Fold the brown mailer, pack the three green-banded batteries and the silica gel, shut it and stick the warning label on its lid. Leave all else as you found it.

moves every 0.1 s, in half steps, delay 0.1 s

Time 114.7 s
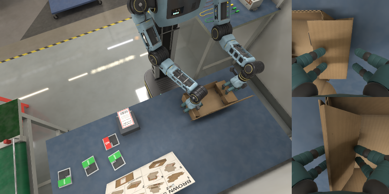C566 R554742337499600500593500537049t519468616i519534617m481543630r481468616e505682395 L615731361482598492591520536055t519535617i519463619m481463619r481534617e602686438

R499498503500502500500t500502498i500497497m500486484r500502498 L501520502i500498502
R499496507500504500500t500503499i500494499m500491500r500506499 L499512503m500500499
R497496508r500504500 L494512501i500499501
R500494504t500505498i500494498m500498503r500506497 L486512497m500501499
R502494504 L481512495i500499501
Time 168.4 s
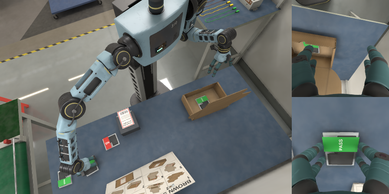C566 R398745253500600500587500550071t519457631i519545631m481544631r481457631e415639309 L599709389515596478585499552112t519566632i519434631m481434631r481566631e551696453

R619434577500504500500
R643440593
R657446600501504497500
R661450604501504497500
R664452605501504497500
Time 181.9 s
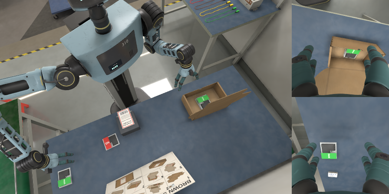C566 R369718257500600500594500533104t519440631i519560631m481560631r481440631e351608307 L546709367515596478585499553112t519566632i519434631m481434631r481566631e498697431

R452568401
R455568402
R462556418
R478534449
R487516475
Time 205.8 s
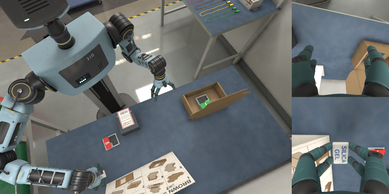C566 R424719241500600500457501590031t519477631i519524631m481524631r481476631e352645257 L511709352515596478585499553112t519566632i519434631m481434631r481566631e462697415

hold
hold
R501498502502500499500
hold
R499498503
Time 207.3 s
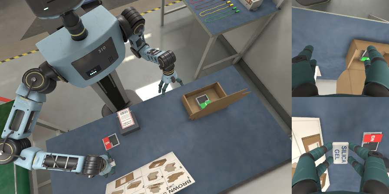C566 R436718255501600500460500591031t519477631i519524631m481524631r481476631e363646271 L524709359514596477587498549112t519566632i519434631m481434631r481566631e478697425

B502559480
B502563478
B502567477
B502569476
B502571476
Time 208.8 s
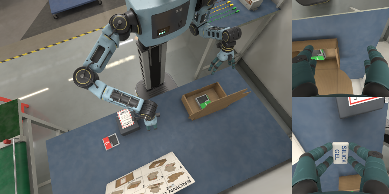C566 R491718309500600500483500599031t519477631i519524631m481524631r481476631e426646344 L601709389508596474597499526112t519566632i519434631m481434631r481566631e576697464

B501547484
B501541486
B501536487
B501529490
B500522492
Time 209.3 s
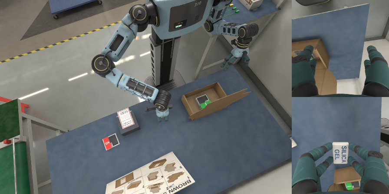C566 R507718320500600500489500599031t519477631i519524631m481524631r481476631e442646358 L622710393507596474598499520112t519566632i519434631m481434631r481566631e599697469

B500515495
B500508497
hold
hold
R519500509500498500500
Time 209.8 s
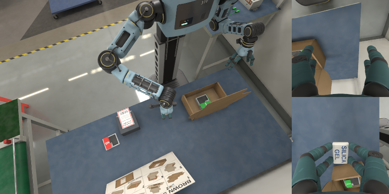C566 R512718324500600500491500600031t519477631i519524631m481524631r481476631e447646362 L629710394506596474598499518112t519566632i519434631m481434631r481566631e606697471

R550500520500494500500
R590500535500490500500
R619500544500486500500
R638500551500484500500
R648500555500482500500
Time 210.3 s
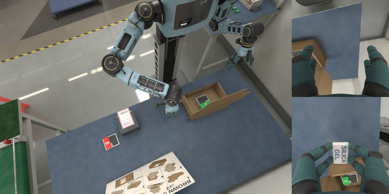C566 R522719327500600500487500599031t519477631i519524631m481524631r481476631e454648358 L628709394506596474598499518112t519566632i519434631m481434631r481566631e606697470

R654500557500482500500
R655502559499482498500e630524467
R655502561499482498500
R655502559499482498500
R652506558499482498500
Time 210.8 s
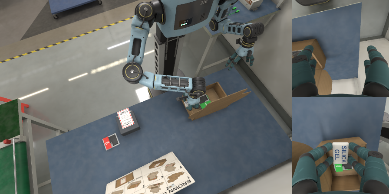C566 R551719337500600501475499597031t519477631i519524631m481524631r481476631e477654351 L628710394506596474598498518112t519566632i519434631m481434631r481566631e606697471

R644518555499484498500
R609546544499488498500
R569574529
R532580514
R511570506
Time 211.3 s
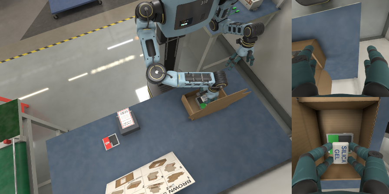C566 R576725346500600501466499594031t519477631i519524631m481524631r481476631e501658352 L628710394506596474598499518112t519566632i519434631m481434631r481566631e606697470

R501554502
R496542502
R496526502
R498514501
hold
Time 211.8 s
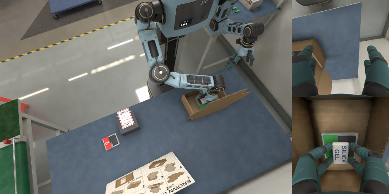C566 R578736347500600500466500594031t519477631i519524631m481524631r481476631e504663355 L628710394506596474598499518112t519566632i519434631m481434631r481566631e606697471

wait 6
Rm500491498
hold
hold
Rt500503500i500495499m500495499r500505499
Rt500499500i500499500m500499500r500499500
Rt500498500i500502500m500502500r500498500
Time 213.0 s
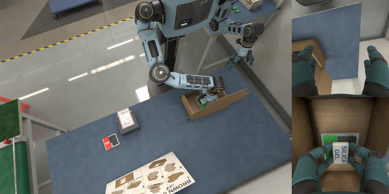C566 R578737347501600500466500594032t519477631i519524631m481524631r481476631e504663355 L628710394506596474598499518112t519566632i519434631m481434631r481566631e606697470

Rt500496500i500504500m500504500r500496500
Rt500490500i500510500m500510500r500490500
hold
Rt500494500i500506500r500494500
hold
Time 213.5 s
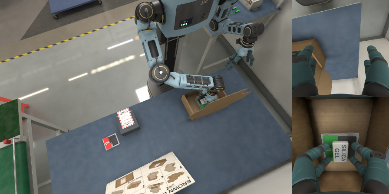C566 R578737347501600500466500594045t519469631i519530631m481530632r481470631e504663355 L628710394506596474598499518112t519566632i519434631m481434631r481566631e606697470

hold
hold
R496490502
R496474502
R498454501
R498434501
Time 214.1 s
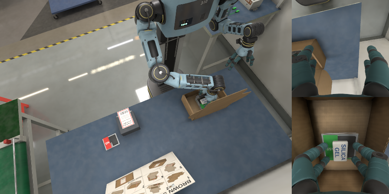C566 R578735347501600500466500594052t519466631i519534631m481535631r481466631e503663355 L628710394506596474598499518112t519566632i519434631m481434631r481566631e606697470

R498426501
R497432499
R498450501
hold
hold
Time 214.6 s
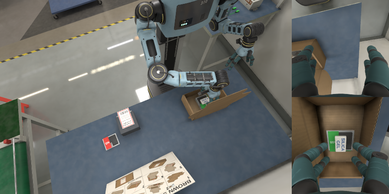C566 R578723347501600500466500594052t519466631i519534631m481535631r481466631e501658352 L628710394506596474598499518112t519566632i519434631m481434631r481566631e606697470

hold
hold
hold
R498494501e503488497 L498494501e500494500
R498480501e503474497 L498480501e500480500
R498464501e502458499 L498464501e500464500
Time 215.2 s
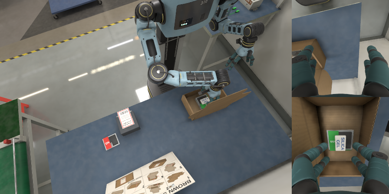C566 R578722347501600500466500594052t519466631i519534631m481535631r481466631e501658352 L628709394506596474598499518112t519566632i519434631m481434631r481566631e606697470

R496450502e502448499 L499450503e500450500
R497448503e502448499 L499448503e500448500
R497458503e503458501 L499458503e500458500
hold
hold
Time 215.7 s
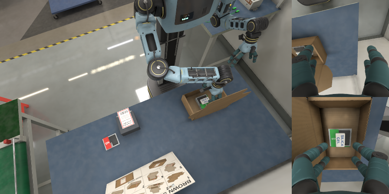C566 R577713347501600500466500594052t519466631i519534631m481535631r481466631e501649352 L628701394506596474598499518112t519566632i519434631m481434631r481566631e606689471

L498496501
hold
R498498501
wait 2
R479486492499506498500t500511500i500489500m500489500r500511500 L501494482491518504500t500489499i500511500m500511500r500489500
R456470484500512496500t500512500i500488500m500488500r500512500 L504490459482536508500t500488499i500512500m500513500r500488500
R421446469502524488500t500512500i500488500m500488500r500512500 L510486437472556512500t500490499i500511500m500512500r500489500
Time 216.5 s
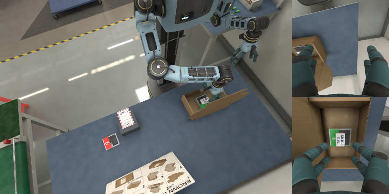C566 R577712347501600500466500594049t519468631i519533631m481533632r481468631e501648352 L628700393505596473599499517112t519564632i519436631m481436631r481564631e606687471

R393430459504532485500t500508498i500487497m500487497r500513497 L510482424465566515500t500489500i500510500m500511500r500489500e561496474
R372416451505538481500t500502500i500497500m500496500r500503500 L512480416461572515500t500488500i500511500m500512500r500489500e571492467
R361408447505542481500m500499500 L512480412459574516500t500488500i500511500m500512500r500489500e571490458
R357404447505542481500t500499501i500502501 L515480409459576516500t500489500i500511500m500511500r500489500e564490442
R362406443505540481500r500499500 L518482401457576517500t500488500i500511500m500512500r500489500e559486424
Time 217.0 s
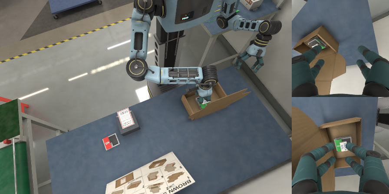C566 R559700339511599501485501599024t519479631i519520631m481520631r481480631e477643350 L630698379482588457596508474075t519544631i519453632m481455631r481546631e616687465

R397422423503520481500 L523488387456572515500t500488500i500511500m500512500r500489500e556482408
R442444401501498482500 L525496378455566513500t500488500i500511500m500512500r500489500e552476394
R494476391498474486500 L520508376461554510500t500488500i500512500m500512500r500488500
R529506396497464488500 L509520385466542508500t500495500i500512500m500511500r500488500
R541534428495468493500 L488532413477526503500t500495500i500506500m500506500r500494500
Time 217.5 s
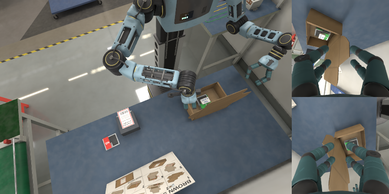C566 R541686324523597501496500600025t519479631i519520631m481520631r481480631e459637354 L633696357451572451573504432041t519526631i519469632m481471631r481531632e627683448

R536556462 L466542443486514502500i500506500m500504500r500494500
R526570491 L450546465t500496499i500506498m500505498r500494498
R521576504 L444550476t500491497i500514496m500513496r500486496
R518574507 L446548480t500499500i500502500m500501500r500498500
R516566506 L455544482t500502501m500497501r500502501
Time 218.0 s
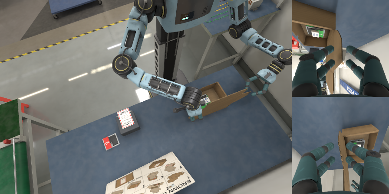C566 R548696315526597503482502598025t519479631i519520631m481520631r481480631e467641352 L627703345443566451564498423022t519519630i519481630m481482630r481519630e626682440

R513546505 L468530488
hold
hold
Li500499500
hold
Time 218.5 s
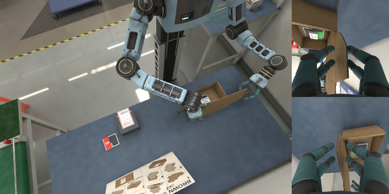C566 R550705315526597502482503598025t519479631i519520631m481520631r481480631e470645352 L621709342444566451564498424025t519521631i519480631m481479631r481521631e623684439

hold
hold
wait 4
Le512496502
Le541486513
Le569474522
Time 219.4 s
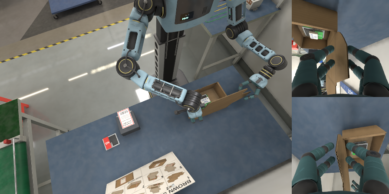C566 R550705315526597502482503598025t519479631i519520631m481520631r481480631e470645352 L621709342444566450565498424025t519521631i519479631m481479631r481521631e623684440

Le588462527
R502500504 Le594452526
Rt500505500i500495500m500495500r500505500 Lt500495500i500505500m500504500r500495500e588448521
Le567456512
R499498503t500506500i500495500m500495500 Lt500495500i500506500m500504500r500495500
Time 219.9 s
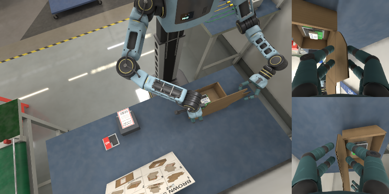C566 R550705315526597502482503598023t519480631i519520631m481520631r481480631e470645353 L621709342444566451564497424024t519520631i519480631m481480631r481520631e638677444

R497498503t500506500i500495500m500495500r500505500 L500500504t500495500i500506500m500504500r500495500
Rt500505500i500495500m500495500r500505500 Lt500495500i500506500m500504500r500495500
Rt500506500i500495500m500495500r500505500 Lt500495500i500506500m500504500r500495500
Rt500506500i500495500m500495500r500505500 Lt500494500i500506500m500504500r500495500
Rt500501500i500495500m500499500r500505500 Lt500500499i500506500m500504500r500495500
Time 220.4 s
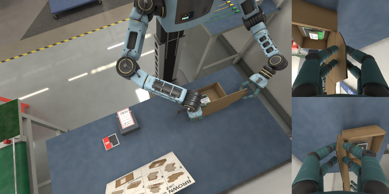C566 R550705315526597502482503598007t519489631i519512631m481513631r481488631e470645353 L621709342444566450565498424007t519512631i519489631m481486631r481512631e643674446

Ri500495500m500500499r500505500 Li500506500m500499500r500495500
Ri500495500r500505500 Lm500499500r500495500
Rt500505498i500497498m500494498r500503498 Lt500494499i500504498m500505498r500496498
Rt500510496i500492495m500487495r500508495 Lt500489497i500509495m500513495r500491495
Rt500513494i500486492m500482492r500514492 Lt500486495i500515491m500519492r500486492
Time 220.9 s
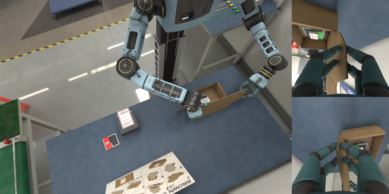C566 R550705315526597502482503598001t519490631i519507631m481512631r481494631e470645353 L621709342444566450565498424001t519512631i519495632m481487631r481506631e642674446

Rt500512495i500484492m500482492 Li500516490m500517492
R499498503r500514493 Li500516491r500487493
R498498505t500511495m500484492 L498498505m500515493
R497498508500502500500 L497498508
R497498512500508500500 L494498511
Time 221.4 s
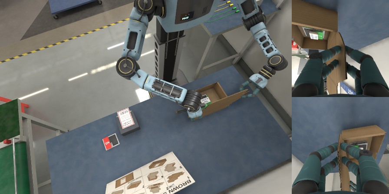C566 R550705316526597502482503598000t519492631i519506630m481509630r481495630e470645353 L621709342444566451564498424000t519509631i519495630m481490630r481505630e642674446

R496498515502516499500 L493498514
R496498517501526497500 L491498515
R497498519502538499500 L487500516500494500500
R498498525502554499500e486498504 L483500521503472501500
R500498530504566500500 L474500526505448502500
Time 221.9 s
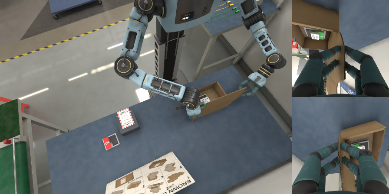C566 R550705318526596500493502600000t519492631i519506630m481509630r481495630e467645354 L620709344444566450565498424000t519509631i519495630m481490630r481505630e643674448

R504498533504578500500 L467500530505428502500
R508498534502586499500 L460500528502418504500
R514498533502592499500 L455498522499410503500e419548564
R518498531499596498500 L452498514496406502500e377564547
R522498530498598496500 L452498510496402502500m500512494r500486493e337570532
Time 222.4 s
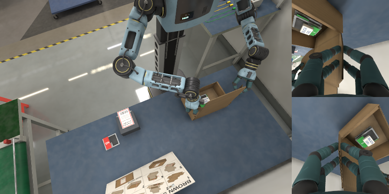C566 R550705323522597487547501588000t519492631i519506630m481508630r481495630e465646355 L615710349473568431593500463000t519509630i519495630m481492629r481506630e638678461

R524498531496598495500 L452500506494400501500
R525500528496598495500 L455500502494400501500i500517491m500510495
R526500526495594493500 L456500499491404500500
R527500523492586492500 L459502496489412500500
R523502523490576491500 L462502497487424499500
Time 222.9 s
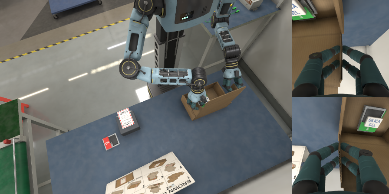C566 R554706328512596474590501543000t519492631i519506630m481508630r481494630e472650355 L609710349520565427597500526000t519508630i519494631m481493629r481507630e605689465

R517504523484558489500 L469506503483442496500
R509508526479538487500 L475510509478460494500e439488509
R500512530473522488500 L481514517472478490500e477490532
R495516533468508486500 L484518522466492487500r500484491
R489522535461498486500 L486522528461502484500
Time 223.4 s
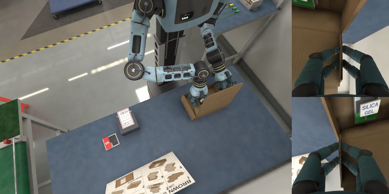C566 R556707332508591460599497512000t519492631i519506630m481508630r481494630e476655356 L605711351545555429583504556000t519508630i519494631m481493629r481507630e584687465

R487526536459492485500 L489526529460508483500
R486530537456488489500 L489530531459514481500
R485532535454484490500 L490534528460518478500
R485534531456482493500 L494536527462520477500
R486532528458482494500 L495534524466518478500
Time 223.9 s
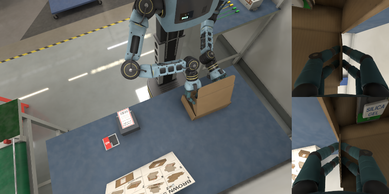C566 R553712338517576437598493519000t519493630i519506630m481508630r481494630e470659361 L603716356546529416586507550000t519508630i519494631m481492630r481507630e589686475

R490528522466488493500e487514516 L495530518470514482500
R495520518473492494500 L497522512477508486500
R498512512 L497514508r500485493
hold
Lr500484492
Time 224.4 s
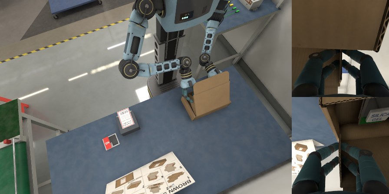C566 R551716341524562426596494526000t519493630i519506630m481507630r481493630e467662364 L603720358542510410590507543000t519508630i519494631m481493629r481507630e600686476

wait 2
Rt500509496i500485492m500487494r500513493
Rt500504499i500493497m500494498r500506498
Rt500499500i500501500m500501500r500499500 Lm500509496
Rt500498500i500503500m500503500r500498500
Rt500496500i500505500m500505500r500496500 Li500518490r500482491
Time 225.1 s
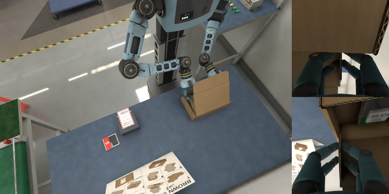C566 R552716341524562425596494526000t519491631i519507631m481508630r481491631e467662364 L603720359542509410590507542000t519508630i519494631m481493629r481507630e601686476

Rt500487499i500514500m500513500r500487499
Rt500473499i500525501m500525501r500472499
Rt500463497i500531500m500530501r500467499 Lr500484492
Rt500473498r500477500
R498500501t500491500
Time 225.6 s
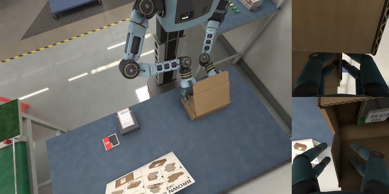C566 R552716341524562425596494527048t519464631i519529632m481529631r481468631e467662364 L603720359542509410590507542000t519508630i519494631m481493630r481507630e601686476

Rt500503501r500497500
hold
Rt500503501
R493488514
R484472533
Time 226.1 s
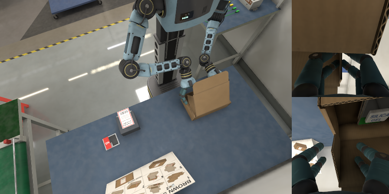C566 R552716341524562425596494527069t519457631i519543631m481542631r481458631e467662364 L603720359542509410590507542000t519508630i519494631m481493630r481507630e601686476

R467454549500498500500
R446444556
R414452533500498500500
R383468497500498500500
R384478459506486513500
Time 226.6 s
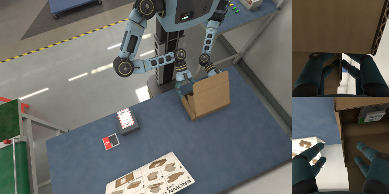C566 R543708349525562426596494528069t519457631i519543631m481542631r481458631e460660366 L603720359542509409590507542000t519508630i519494631m481493630r481507630e601686476

R408476435511470530500 L497500499500500500500
R450466426518452547500
R484458424525440557500
R507454427527434562500
R522452429530430563500e533442451
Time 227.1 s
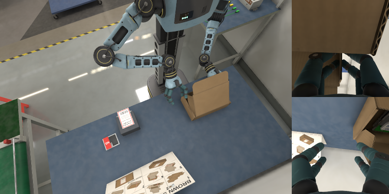C566 R529703337525575439585512551069t519457631i519543631m481542631r481458631e443642368 L602720358541509409591507542000t519508630i519494631m481492630r481507630e601686476

R535452439530426563500e554452439
R549450452532422558500e573458433
R570452476534418553500e596468430
R591454499535414546500e616472430
R608456518535412541500
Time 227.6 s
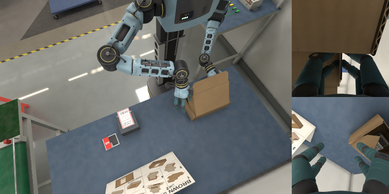C566 R537695327515593466542525587069t519457631i519543631m481542631r481458631e452633357 L602720358541509409591507542000t519508630i519494631m481492630r481507630e601686476

R619456529536412539500
R632456543534416533500
R646458559532424528500
R656464574526438519500
R661468585518452512500e677490506
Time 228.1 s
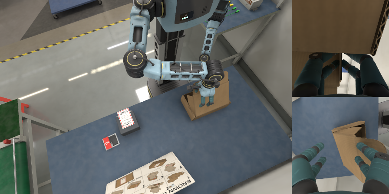C566 R561687333503600495486506599069t519457631i519543631m481543631r481458631e480629346 L602720358541509409591507542000t519508630i519494631m481492630r481507630e601686476

R644482590513466505500e651490517
R613496590508474503500e617500523
R569518583504484500500e572512519
R527538573e533522512
R500556559e504528505 Lt500491496i500519489
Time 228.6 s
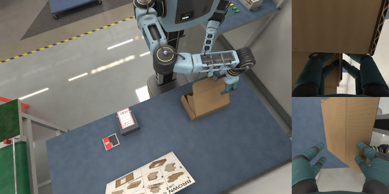C566 R585686350498600503465497594069t519457631i519543631m481542631r481458631e508628348 L603720359541509409591507542000t519508630i519494631m481492630r481506630e601686476

R486568548
R486578532497500497500
R490584517489500494500i500501501m500502500
R497582503487500495500m500502500
R500572491488500497500m500502500
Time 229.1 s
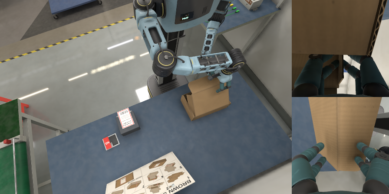C566 R584697356499600502464498593069t519457631i519543631m481542631r481458631e508634349 L603721358541508409591507542000t519508630i519494631m481492630r481506630e601687476

R502554490
hold
hold
Ri500499500
R497508497
